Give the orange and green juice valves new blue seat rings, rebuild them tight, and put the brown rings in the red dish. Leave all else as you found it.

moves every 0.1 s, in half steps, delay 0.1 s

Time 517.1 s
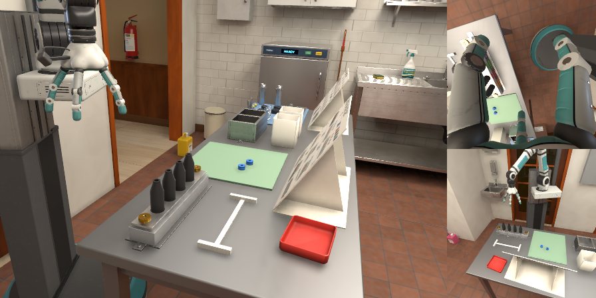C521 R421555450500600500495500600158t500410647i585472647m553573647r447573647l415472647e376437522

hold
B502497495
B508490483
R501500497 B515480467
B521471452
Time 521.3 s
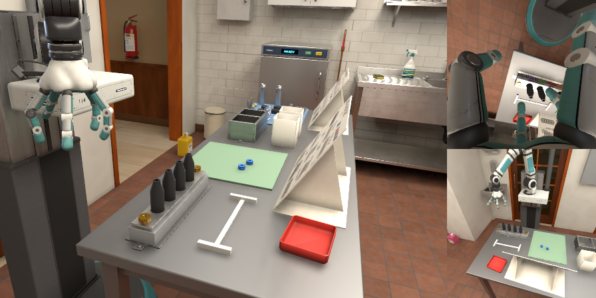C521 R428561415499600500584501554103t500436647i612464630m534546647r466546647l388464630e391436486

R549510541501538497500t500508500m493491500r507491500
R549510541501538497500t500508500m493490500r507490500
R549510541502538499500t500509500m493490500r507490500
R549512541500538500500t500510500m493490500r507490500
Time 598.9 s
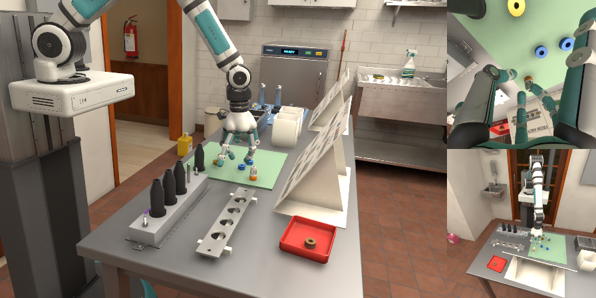C521 R521604501507600496595492471036t500473647i613463629m515521647r485521647l387464629e451464502

R505534553503506501500
R502530527
R498518508
R497508499502500499500
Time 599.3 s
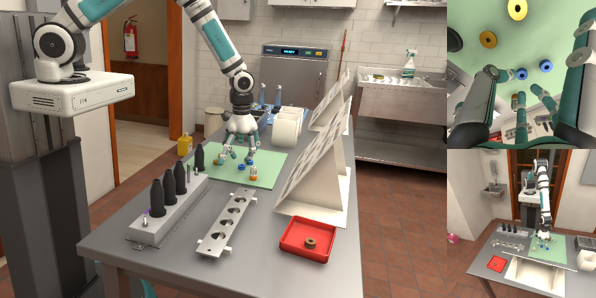C521 R522611511506600497594493467036t500473647i613463629m515521647r485521647l387464629e454469506

hold
hold
hold
hold
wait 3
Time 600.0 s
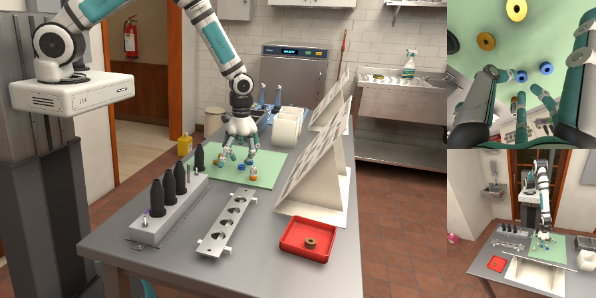C521 R522612511507600498594493467036t500473647i613463629m515521647r485521647l387464629e455469506

hold
R497496499
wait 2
R499498498
hold
R499500498
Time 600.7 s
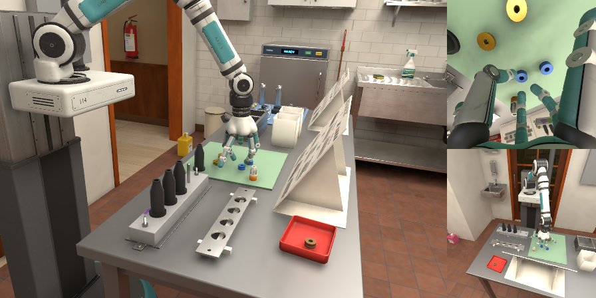C521 R522612511507600498594493467036t500473647i613463629m515521647r485521647l387464629e455469506

R499510498
R500522500
R500526500
R497524499t500502500m499498500r501498500
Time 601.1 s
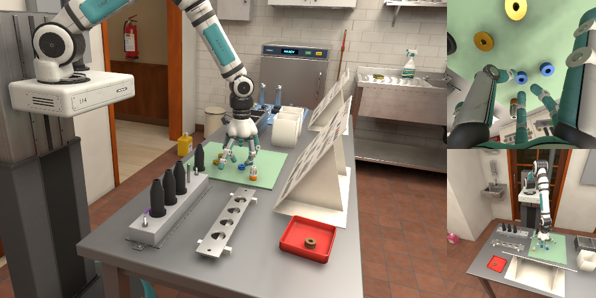C521 R523615511507600498594493467036t500473647i613463629m515521647r485521647l387464629e457472506

R496514498t500505500m497495500r503496500
Rt500505500r503496500
R499500498t500505500m497495500r503495500
Rt500505500m497495500r503495500
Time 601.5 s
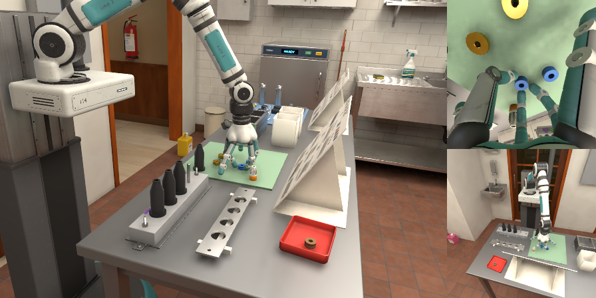C521 R523618511506600498594493467027t500478647i613463629m512517647r487518647l387464629e458474506

Rt500505500m497495500r503495500
R497498499t500501499m499498499r501499499
R497496499t500503498i498501501m498497498r502498498l502500502
R495484496i497501502l503501503
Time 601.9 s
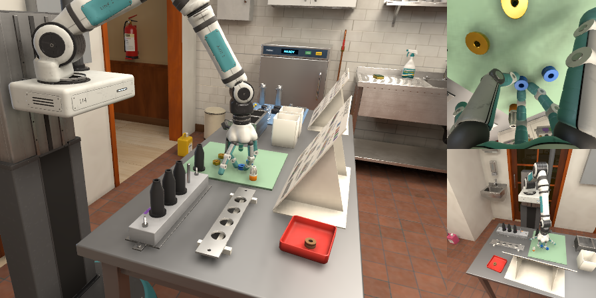C521 R523618511507600498594493467023t500480648i613463629m511515648r489515648l387464629e458474506

R490468492i497501503l504501504
R472452472l505502504
R453440451
R440436438
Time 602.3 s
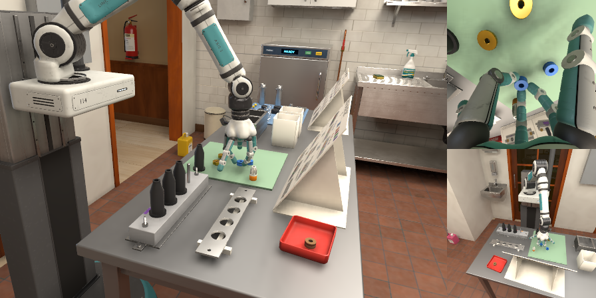C521 R521612508507600498594493467022t500480647i608465634m511515647r489515647l391465633e454468505

R435438434r501499499l501500501
R434440432
R433440430
R433442430
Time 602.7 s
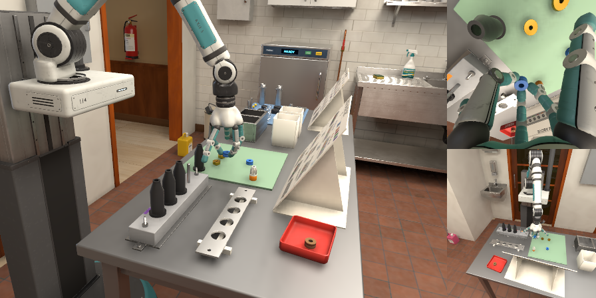C521 R506597492507600498594493467022t500480647i609464633m511515647r489515647l394465635e437452496

R432444428
R431448427
R430454428
R433472430
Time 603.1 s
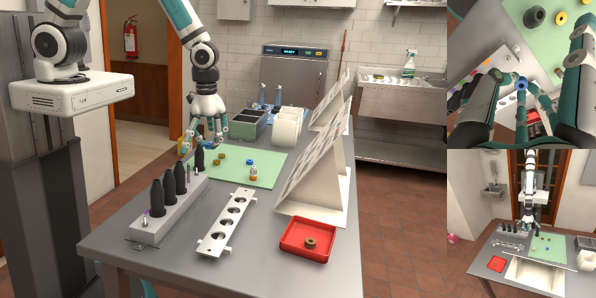C521 R493587479507600498594492467022t500480647i609464633m511515647r489515647l394466635e426445491

R441492439
R462512460
R483520482
R494516494
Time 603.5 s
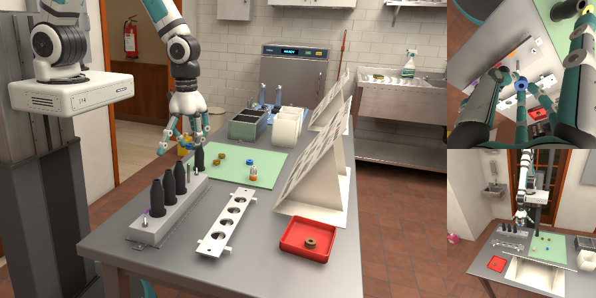C521 R481585466507600498594493467022t500480647i609464633m511515647r489515647l394466635e419442487

hold
hold
hold
hold
hold
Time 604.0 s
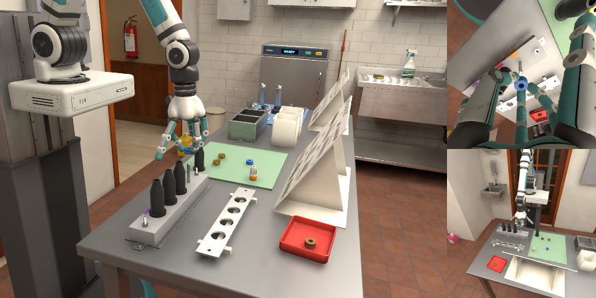C521 R481587466507600498594493467022t500480647i609464633m511515647r489515647l394466635e419442487

hold
R497512499503500501500
R497526499
R497532499505500501500
R499530498
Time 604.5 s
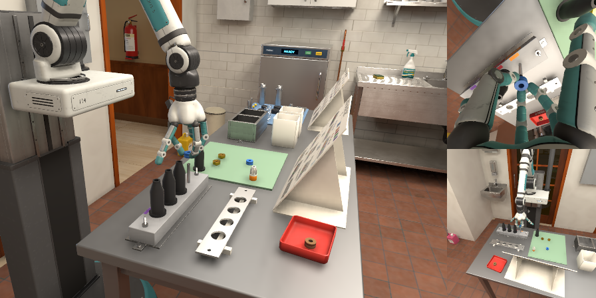C521 R481591466506600499594494467022t500480647i609464633m511515647r489515647l394466635e422444486

R498526497
R497522499
R497528499
R497540499
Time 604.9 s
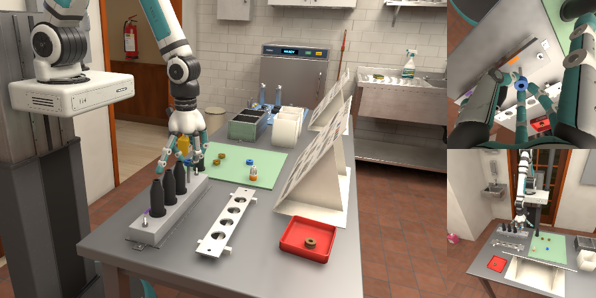C521 R481597466506600501594495467022t500480647i609464633m511515647r489515647l394466635e427447484

R497546499
R497546499
R497538499
R497528499t500502499i499500500m499498499r500499500
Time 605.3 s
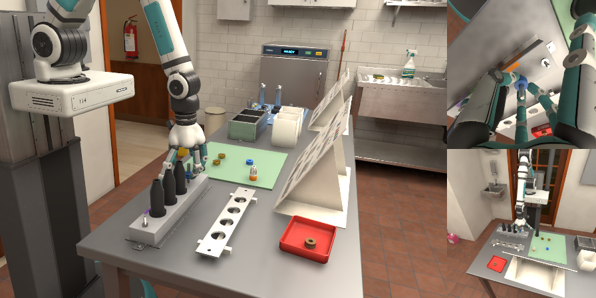C521 R481607466505600501594495467022t500480647i609464633m511515647r489515647l394466635e434452481

R497516499t500501500i499500500m500499500
R497506499t500499500i501500500m500501500r500501500
Rr500501500
Rt500499500m501501500
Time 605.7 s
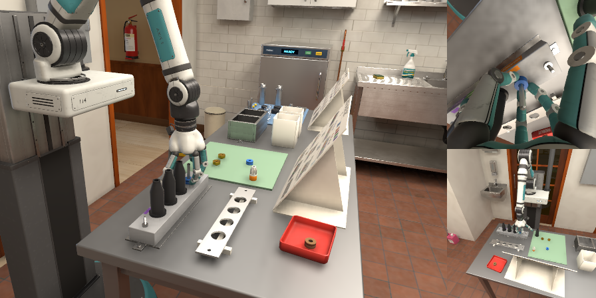C521 R481610466506600501594495467024t500479647i609465632m511516648r488516647l394466635e438455480

Rt500499500m501501500r499501500
Rt500497500m502502500r498503500
Rt500494500m504505500r496505500l498499498
Ri502499498r497504500l496499496
Rt500497500i503499498m502503500l495498496
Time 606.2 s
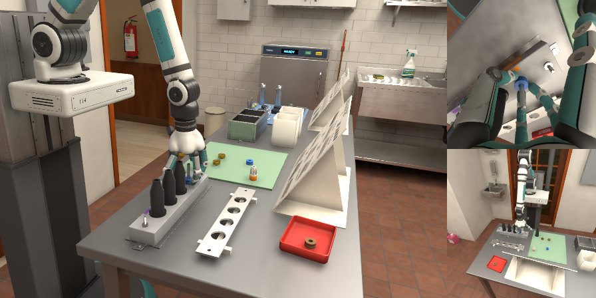C521 R481610466506600501594495467030t500476647i609465632m513518647r487518647l394465635e438455480

Rm501501499l495499496
Ri502499498
Rl499500499
Rl498499498
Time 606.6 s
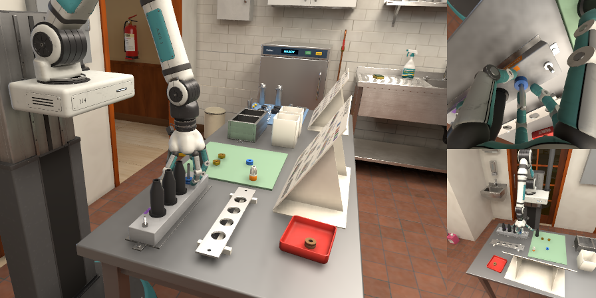C521 R481610466506600501594495467036t500473647i612464630m515521647r485521647l388464630e438455480

R497496499
R497484499
R497466499t500501500l499500499
R497440499
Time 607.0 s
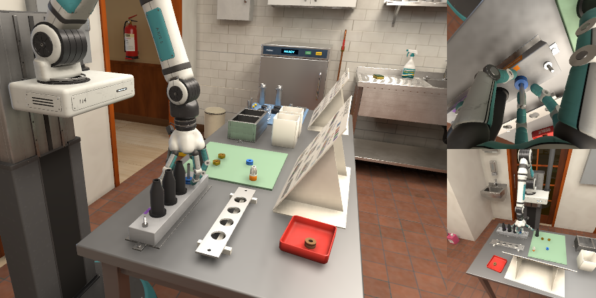C521 R481609466506600501594495467037t500473647i613463629m515521646r485521647l387463629e437454480

R498418501
R506410503
R517418509t500499500l498499498
R544446520501502502500
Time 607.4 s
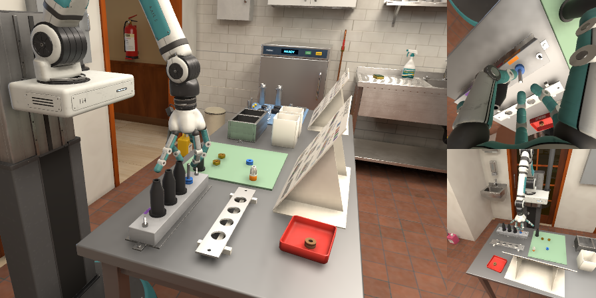C521 R482591466506600501594495467036t500474647i613463629m515521646r485521647l389464631e422444486

R571478535501504502500
R587506542502508503500l500500499
R591522544500512504500
R588532543499512503500
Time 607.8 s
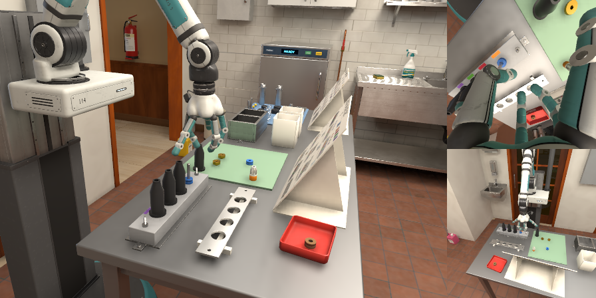C521 R495587473504600501593496464037t500473647i613463629m515521646r485521647l387463629e428447488

R584536544501510502500
R583540542500508500500l500500501
R582542540500508500500
R575538537500508500500l500500501
